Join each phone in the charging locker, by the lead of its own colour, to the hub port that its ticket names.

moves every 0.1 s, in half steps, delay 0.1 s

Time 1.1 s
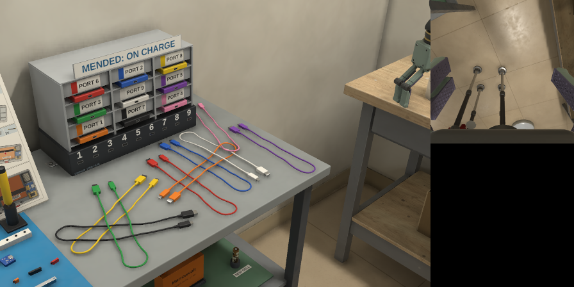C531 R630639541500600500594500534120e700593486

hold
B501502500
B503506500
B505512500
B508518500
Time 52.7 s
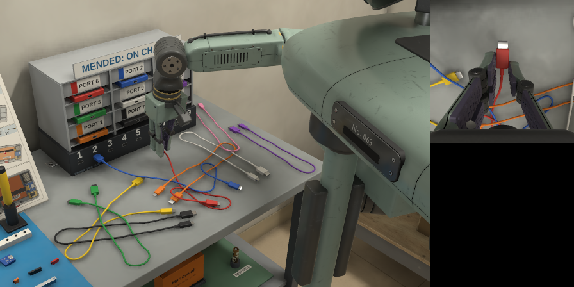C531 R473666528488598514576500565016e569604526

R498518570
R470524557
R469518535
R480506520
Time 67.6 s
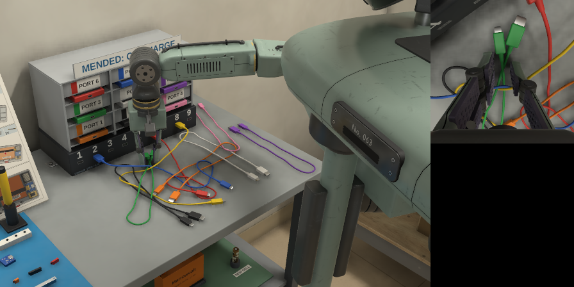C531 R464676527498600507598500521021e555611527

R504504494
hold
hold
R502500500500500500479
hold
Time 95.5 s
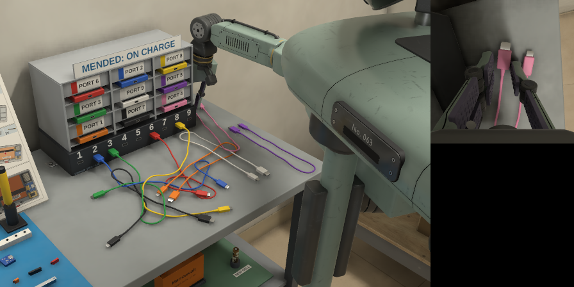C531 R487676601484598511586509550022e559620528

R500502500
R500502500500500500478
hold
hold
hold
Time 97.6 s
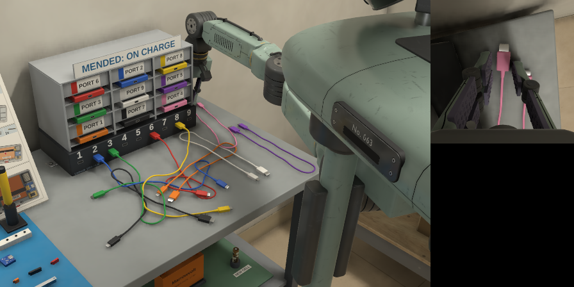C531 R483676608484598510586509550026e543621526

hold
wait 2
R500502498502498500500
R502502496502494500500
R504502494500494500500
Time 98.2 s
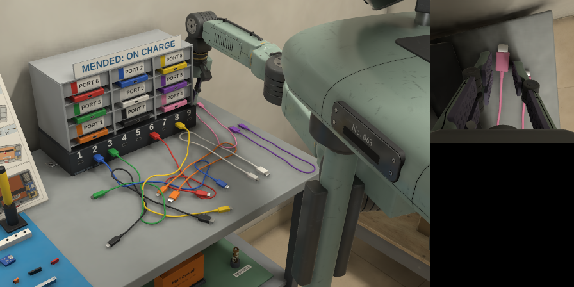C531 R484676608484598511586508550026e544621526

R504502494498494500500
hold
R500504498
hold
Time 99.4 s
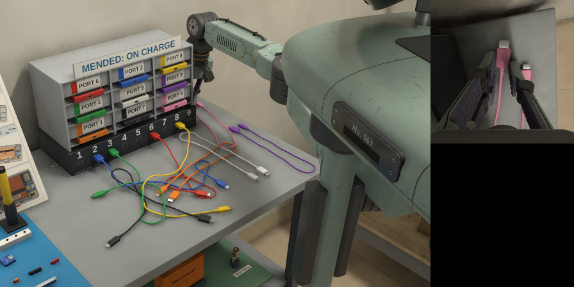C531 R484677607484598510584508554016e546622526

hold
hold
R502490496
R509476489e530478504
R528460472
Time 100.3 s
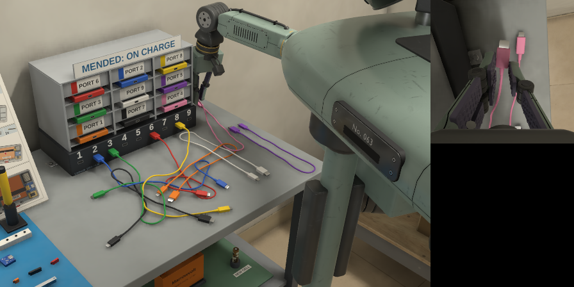C531 R493666597484598512584508554016e568614528

R560442427500494498500e590458477
R550434424502494496500e578454472
R534432423502494496500e558452471
R501440418502494496500e528456478
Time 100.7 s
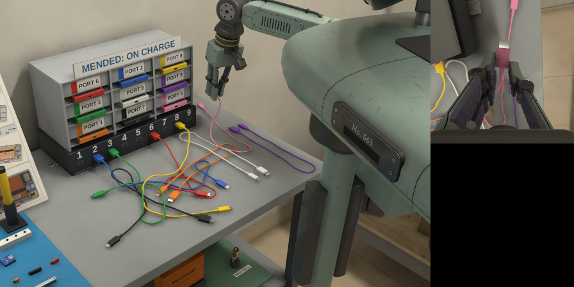C531 R505654581485598513582505557016e589604523

R471452412502494496500
R452470408504492496500e486492501
R446486406504492496500e481504508
R442502406502494496500e470494506
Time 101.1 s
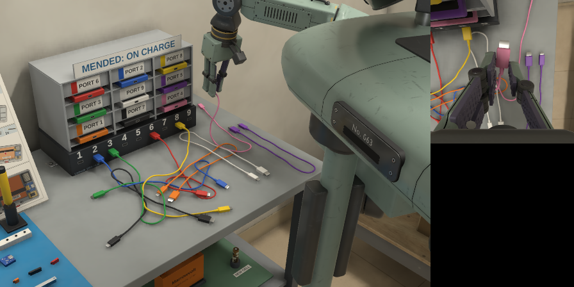C531 R501644562487598515579501561016e592597519

R440512409502494498500e462492507
R437522413502494498500e453518518
R433530417504494498500e442528523
R430540423504496498500e435516517
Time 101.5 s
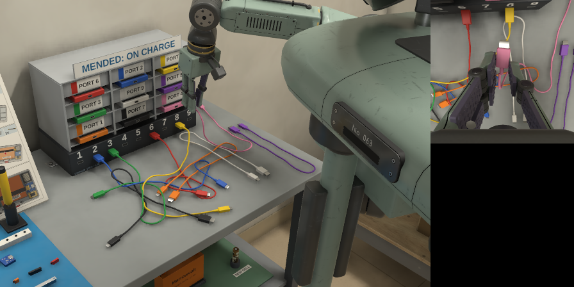C531 R489646543489598517577498564016e585598522

R432544425504496498500e431504510
R430546427502496498500e426506508
R429548440502496500500e422514506
R425552472502496500500e422520504
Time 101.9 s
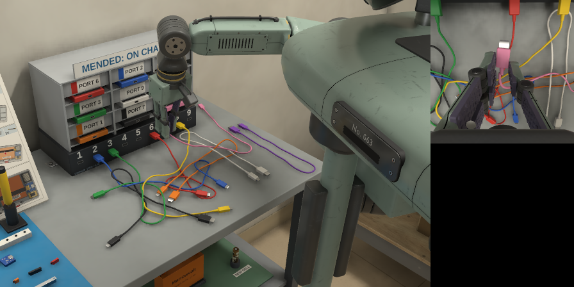C531 R474656526491598519575494566016e569600525

R424554504502496500500e424528502
R440546527e446530502
R459536533e464524501
R476522528
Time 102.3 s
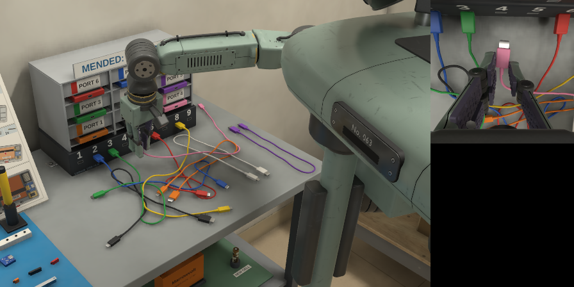C531 R459667525491598520573492568016e553606525

R487512517
R495504508
hold
hold
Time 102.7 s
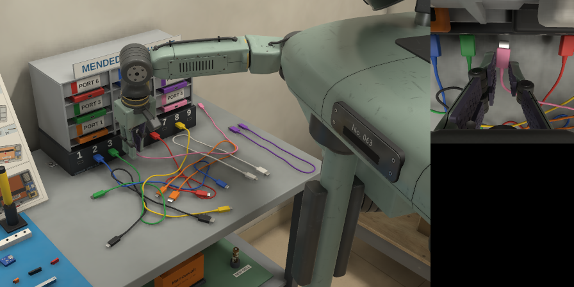C531 R455670529491597520573493568016e551608525

R500500500498500500500
R498500502495502506500
R496500504491504511500
R496500506493504509500
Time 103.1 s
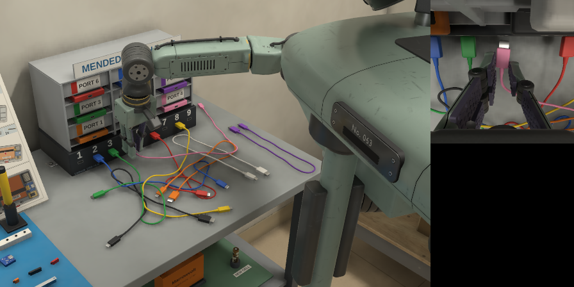C531 R455670529488598518574497567016e552609526

R496500504
R496500504
R496500504
R496500504
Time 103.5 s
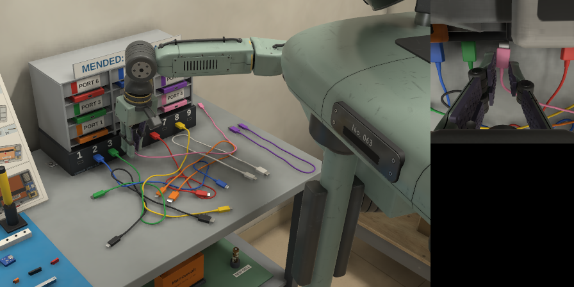C531 R454670530486598516575500567016e553611526

R496500504
R500500500
hold
hold
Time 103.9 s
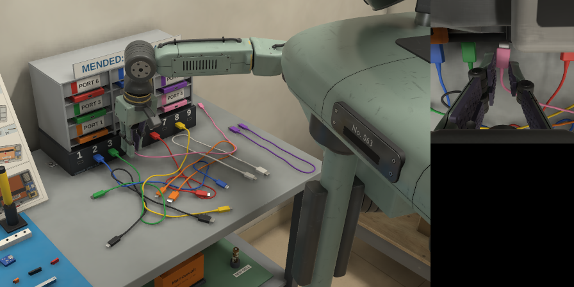C531 R454670530486598516575500567016e553611526

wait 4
R498502504
R496502506
R493502509
R491502513
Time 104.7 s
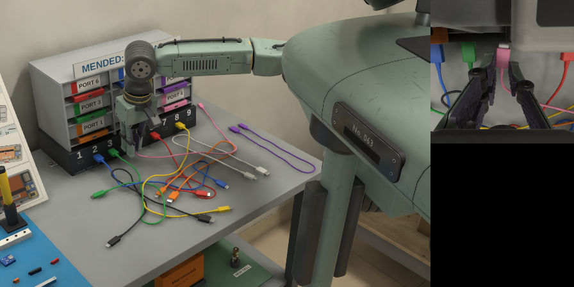C531 R454670530486598516575500567016e553611526

R487502515
R484504519
R482504522
R500502502502500502500
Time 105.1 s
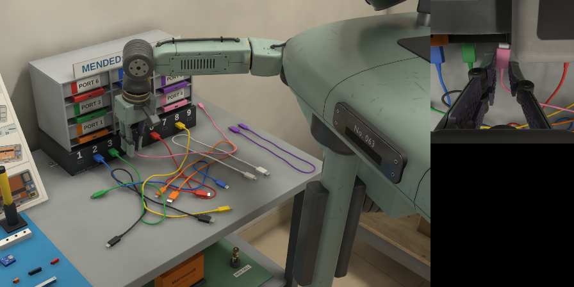C531 R454670530488598514575500566016e551611526

hold
hold
hold
hold
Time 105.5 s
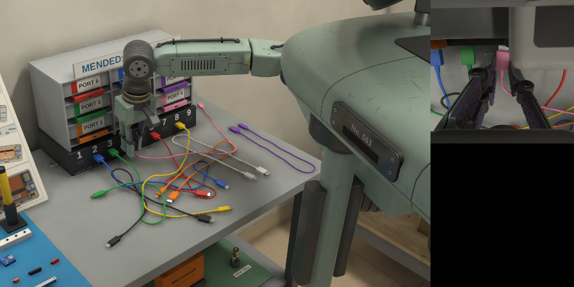C531 R453670531487598515575500566016e552611526

hold
R504500496500498504500
R505500494
R507500493
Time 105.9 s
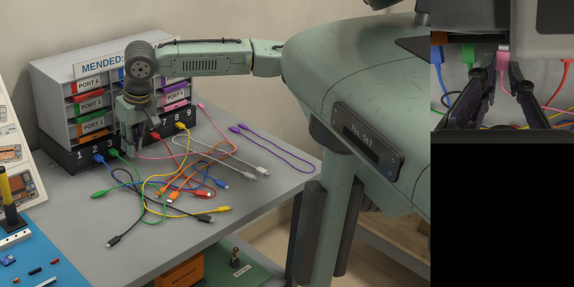C531 R454670530485598515574501567016e553612526

R507500493
R505500494
hold
hold
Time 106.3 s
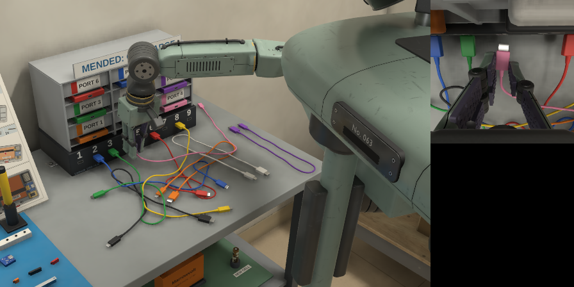C531 R455670529485598515574501567016e555612527

hold
R498500502498496496500
R496500506493488493500
R495500508491486491500
R493500509496492494500
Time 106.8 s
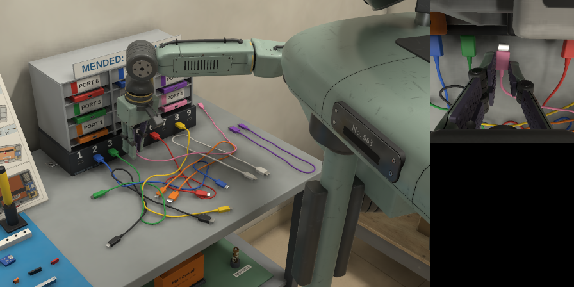C531 R455670529487598512571501570016e553612527

R493498507
R495500506
R496500504
R496500504
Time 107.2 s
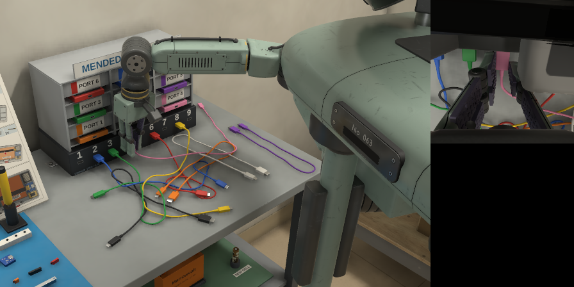C531 R453670531489599510569500572016e550613526

R496500504
R496500504
R500500500
hold
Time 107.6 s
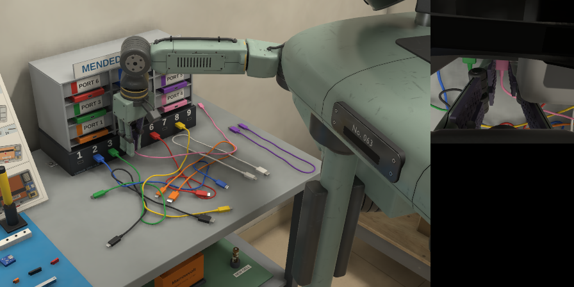C531 R453670531490599510569500572016e550613526

hold
hold
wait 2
R500500500498500502500
R500502502493500507500
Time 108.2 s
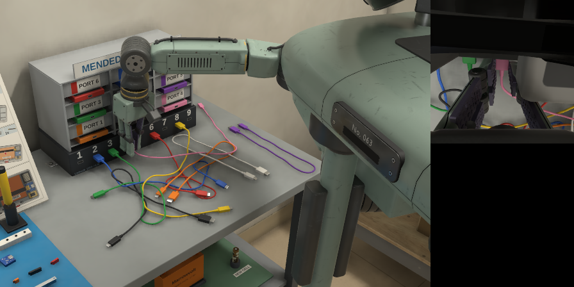C531 R453670531489599510569500572016e550613526

R498502504491500509500
R495502506495500506500
R491502509
R487502513
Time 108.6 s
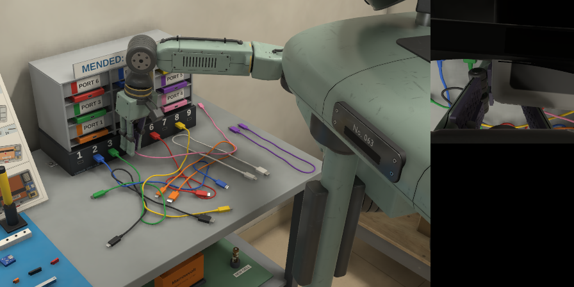C531 R453670532485599505569507572016e552615527

R483504515
R481504518
R500502500500500500500
R505500494496498496500
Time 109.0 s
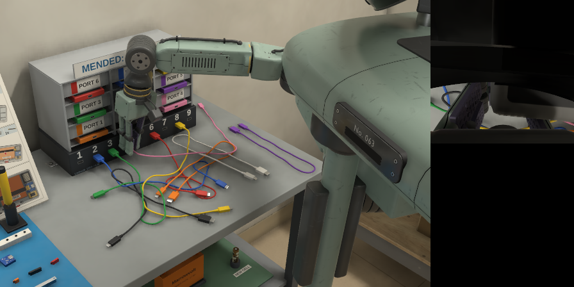C531 R452670533484598506569507572016e552616527

hold
hold
hold
hold
R500502496500498500500
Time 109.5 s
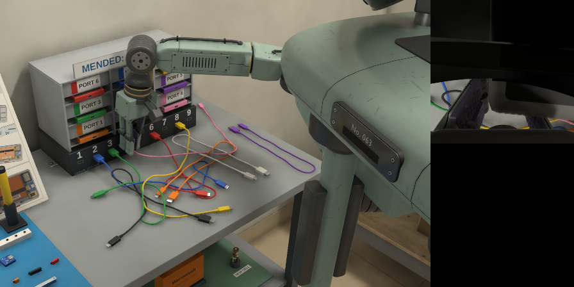C531 R453670533484599505569507572016e552616527

R498500498
R496500500
R494500502
R493500507
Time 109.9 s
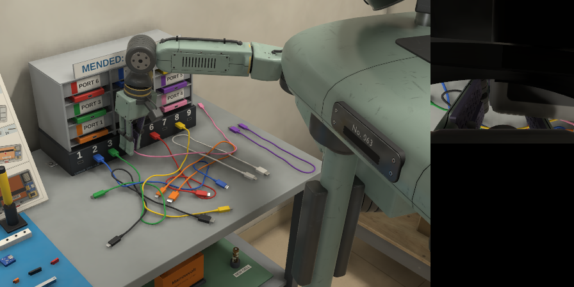C531 R453670533484599506569507572016e552616527

R491500509
R489500509
R487500511
R487500511
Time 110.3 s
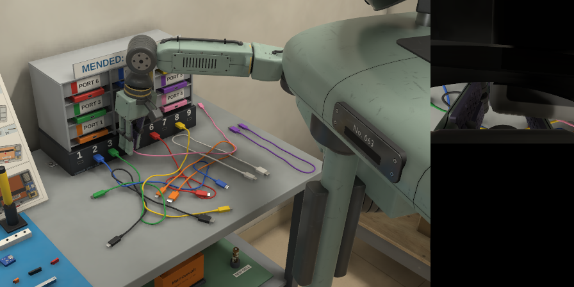C531 R452670533483598507569507572016e553616527

hold
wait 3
R487502513
R485502513
R485502515
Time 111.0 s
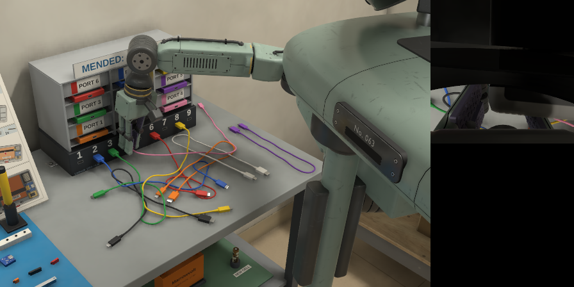C531 R452670533482598507569508572016e553616527

hold
R498504502500500498500
R498502500498498498500
R496502500498498496500
hold
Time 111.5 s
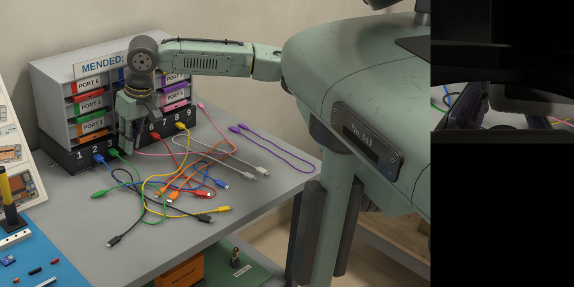C531 R452670533482598507569508572016e553616527

R496502502
hold
R500500500500500500500
hold
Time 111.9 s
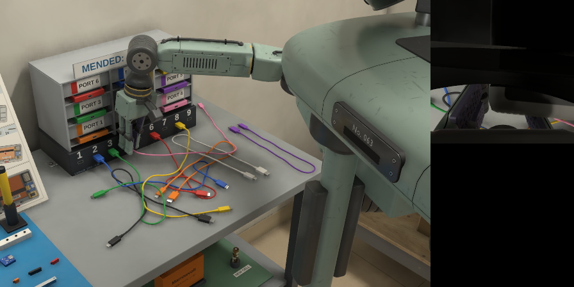C531 R452670533482598507569507572016e553617527

hold
hold
R500500500500500500510
R500500500500500500508
